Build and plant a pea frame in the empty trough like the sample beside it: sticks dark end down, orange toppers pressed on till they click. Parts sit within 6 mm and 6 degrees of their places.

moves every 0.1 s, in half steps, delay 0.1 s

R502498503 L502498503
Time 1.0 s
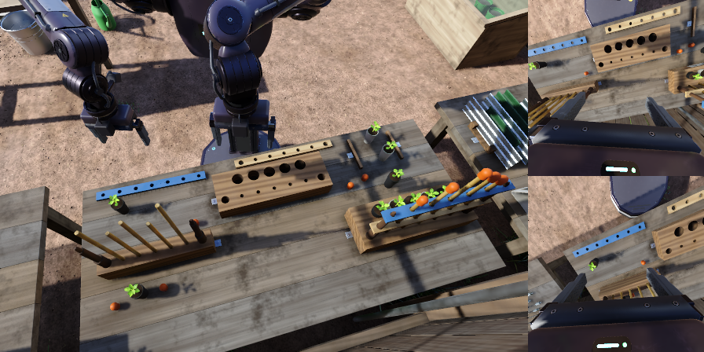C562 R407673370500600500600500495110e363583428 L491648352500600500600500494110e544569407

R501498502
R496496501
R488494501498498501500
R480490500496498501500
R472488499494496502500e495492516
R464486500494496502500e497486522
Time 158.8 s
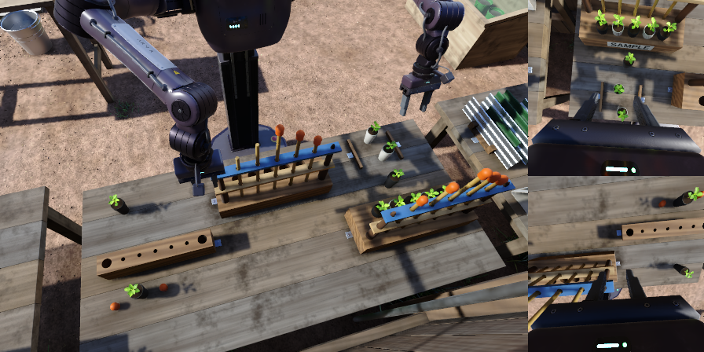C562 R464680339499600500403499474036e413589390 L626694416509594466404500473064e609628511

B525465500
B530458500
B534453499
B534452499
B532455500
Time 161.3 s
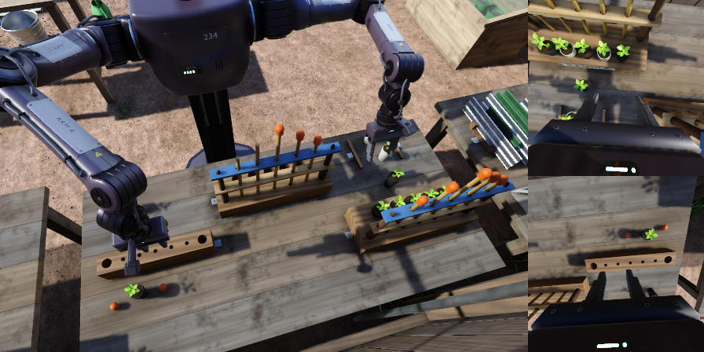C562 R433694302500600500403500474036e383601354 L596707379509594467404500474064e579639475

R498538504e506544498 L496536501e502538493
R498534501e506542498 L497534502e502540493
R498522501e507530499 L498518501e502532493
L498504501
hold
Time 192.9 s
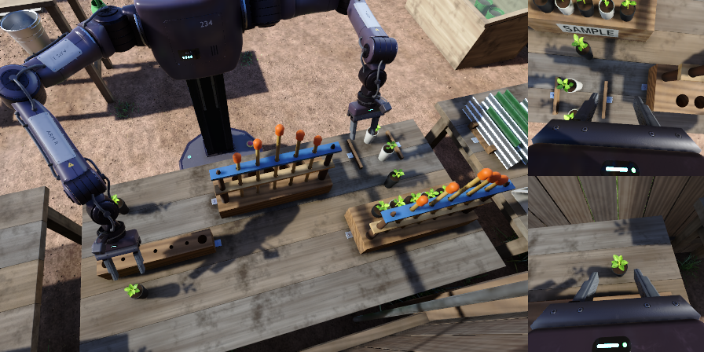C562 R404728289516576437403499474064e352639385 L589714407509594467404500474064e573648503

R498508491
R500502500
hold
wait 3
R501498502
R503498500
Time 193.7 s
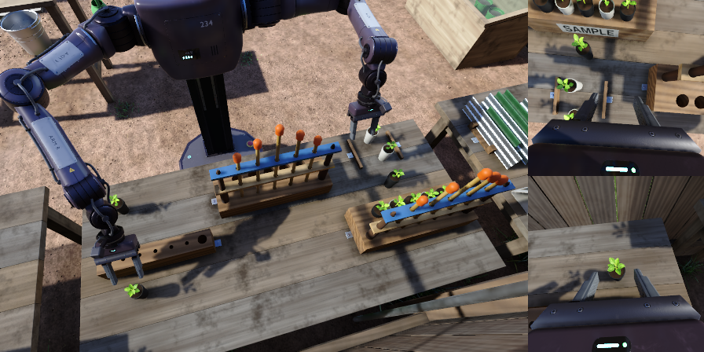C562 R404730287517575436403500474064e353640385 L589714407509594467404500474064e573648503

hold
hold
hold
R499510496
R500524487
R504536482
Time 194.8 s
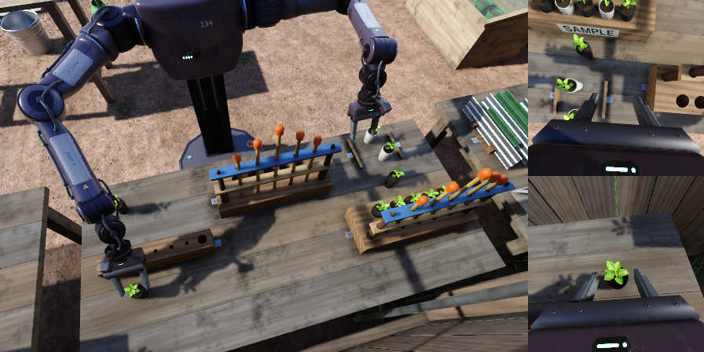C562 R406743280517575436403500474064e364649379 L589714407509594467404500474064e573648503

R499510496
hold
hold
R497498502498500501478
hold
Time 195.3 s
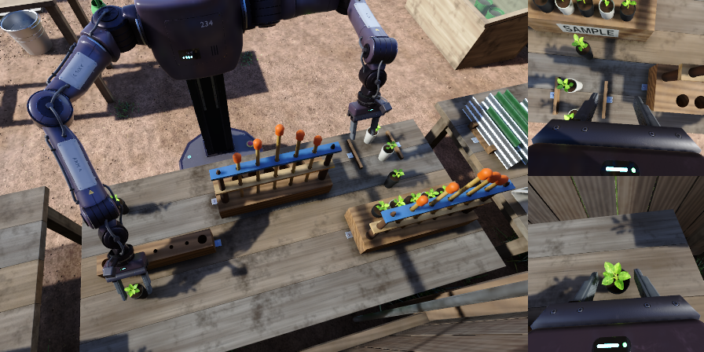C562 R407745278517575436403500474064e365651379 L589714407509594467404500474064e573648503

hold
hold
hold
hold
hold
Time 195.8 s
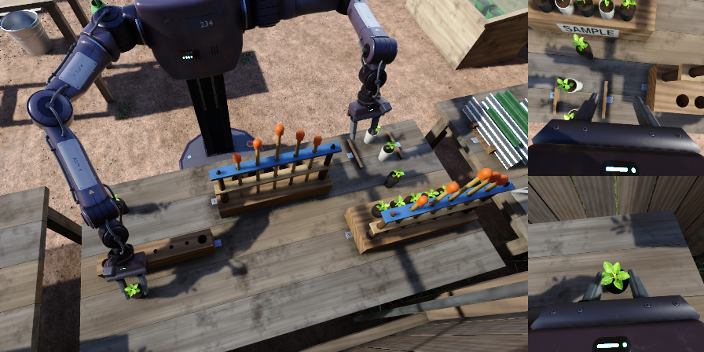C562 R407746279517574435403500474044e365651379 L589714407509594467404500474064e573648503

hold
hold
hold
R497498502
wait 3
R498478501
R498454507
R498430524499498498500e466456511
R497418545502496499500e447454526 Le502498493
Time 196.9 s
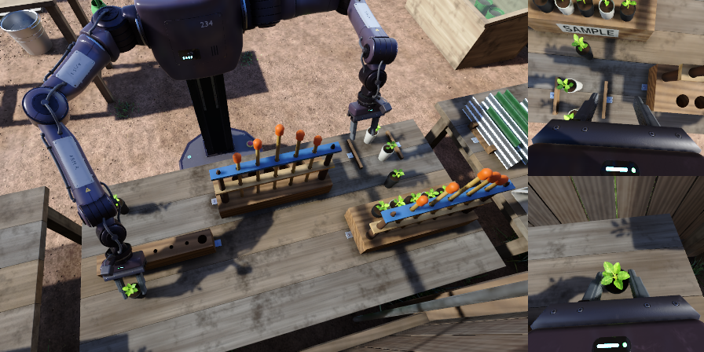C562 R406739280517574435403500474044e360645381 L589714407509594467404500474064e573648503

R500418566500494500500e434464539
R509426579500494500500e438470543
R517442591500494500500
R524452596500494500500
R529464599502492499500
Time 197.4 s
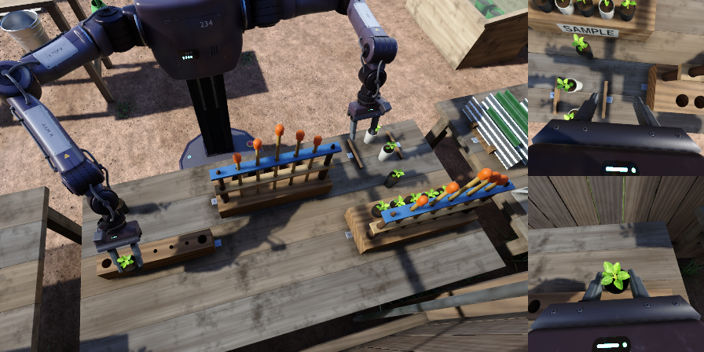C562 R409720300521574436405500469044e342637393 L589714407509594467404500474064e573648503

R534472600502492499500
R540478601500492500500
R546482598500492500500
R549486596500494500500e498492504
R554488595500492500500e507488492
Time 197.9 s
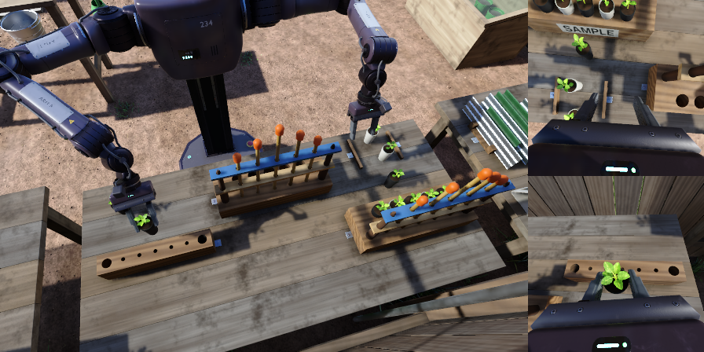C562 R420713327525574438407500462044e336636400 L589714407509594467404500474064e573648503

R558490591500492500500
R563492591502492499500
R567494587502492499500
R569496583500492500500
R574498579501492502500e587480433
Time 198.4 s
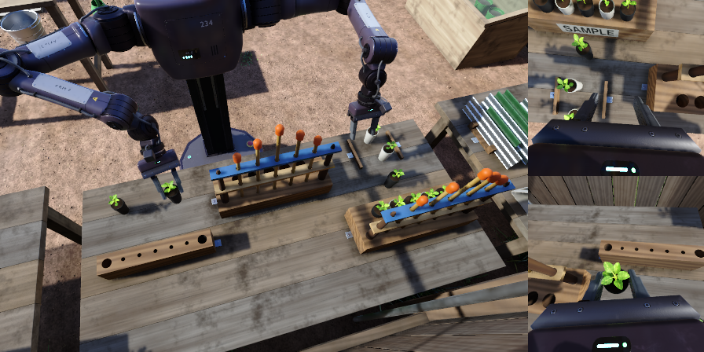C562 R437711352530574440410500456044e345634391 L589714407509594467404500474064e573648503

R579498575500492500500e609480428
R581500571500492500500e625486433
R584502569500492500500e642480445
R589504563500494500500e652478461
R591506558502494499500e652486478
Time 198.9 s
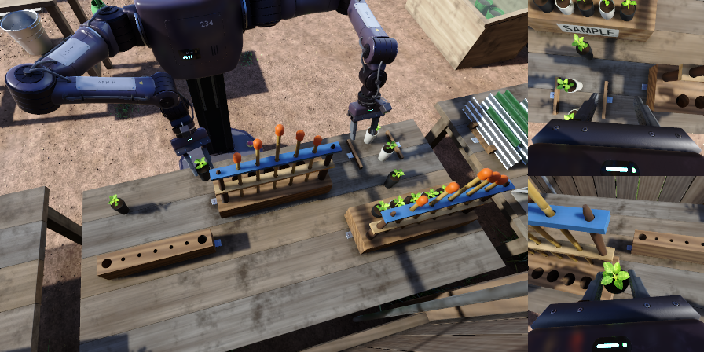C562 R460711371534574442414500449044e382628375 L590714407509594467404500474064e573648503

R595508553502494499500e646474498
R597512546500492500500e641474515
R598516538500492500500
R600520531500494500500
R599524520500494500500
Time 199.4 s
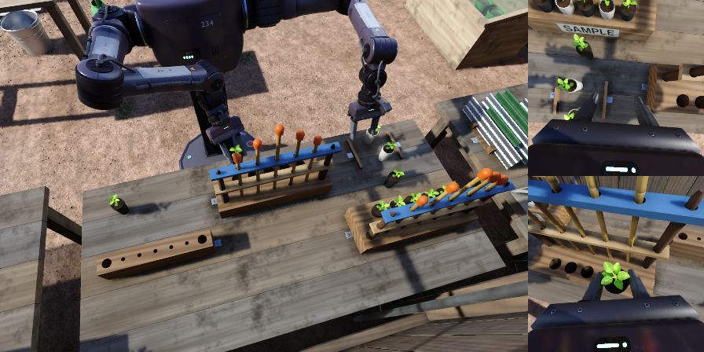C562 R487715383538574445418500443044e417627378 L590714407509594467404500474064e573648503

R597526511502494499500
R578530500500494497500e543538512
R555530493499496498500e527536509
R528526494
R508520497
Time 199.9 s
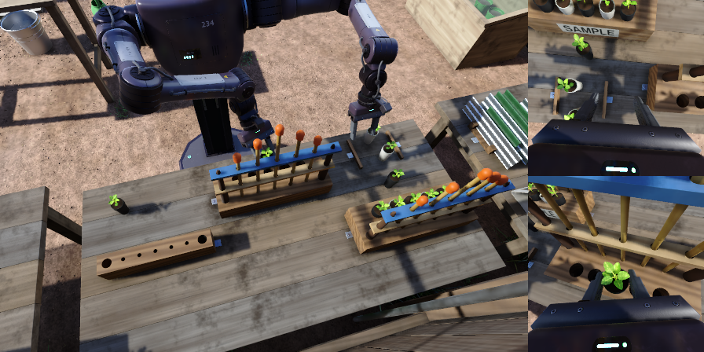C562 R509723384540574446420500440044e429635382 L590714407509594467404500474064e573648503

R497510500
hold
hold
R498498501
R498500501
R498512501499498498500
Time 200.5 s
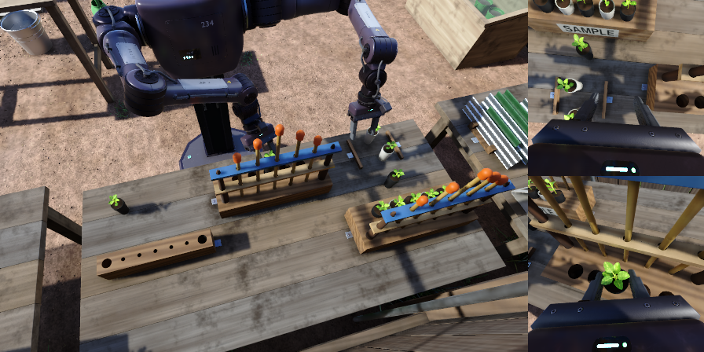C562 R509725384540574446420500440044e429636382 L590714407509594467404500474064e573648503

R500526500498498497500
R498542501498500497500
R498550501
R498546501e503536500
R498534501e495538496
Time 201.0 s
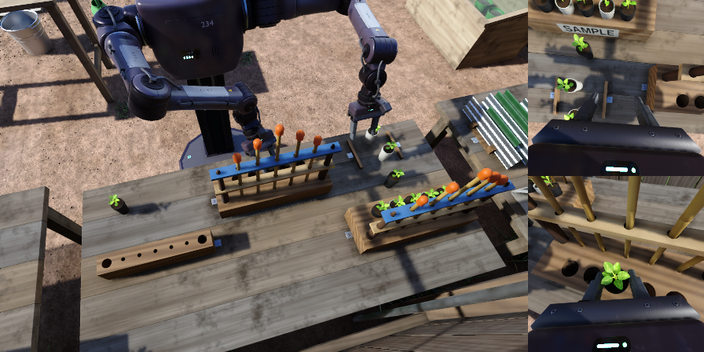C562 R510736384541573445420500440044e430643382 L590714407509594467404500474064e573648503

R496518501e493526498
hold
hold
hold
R497500502500500500509
hold
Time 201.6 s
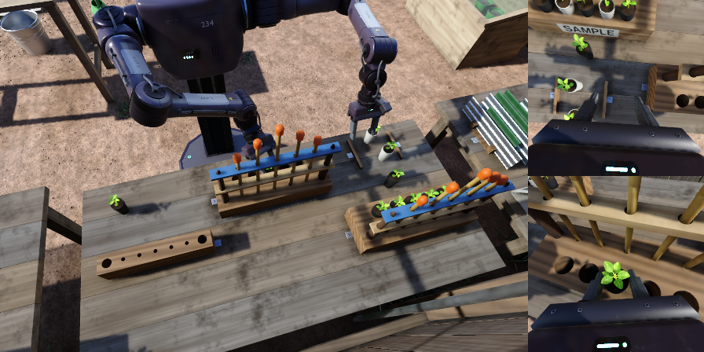C562 R510739384542573445420500440044e429647382 L590714407509594467404500474064e573648503

hold
hold
hold
hold
hold
hold
